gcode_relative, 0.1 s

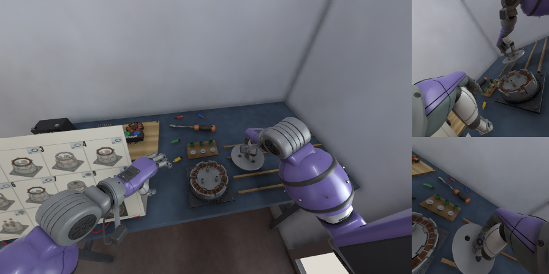R 406 -245 106, 1 -1 -100, 98 -21 1, 9, tips 15 30 124, 15 63 125, 7 45 63, -10 43 56. L 382 59 113, 28 -26 -92, -67 63 -39, 70, tips 15 -4 125, 21 -89 125, 4 -89 125, -12 -90 122. Base. Camera 132 -20 539, 65 -17 -74, -25 -97 0

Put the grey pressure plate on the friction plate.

T1 G91 G1 X-2.8 Y17.3 Z-0.4 A0.3 B-0.3 C4.3 S0.0
T2 G91 G1 X0.0 Y0.0 Z0.0 A0.0 B0.0 C0.0 S70.0
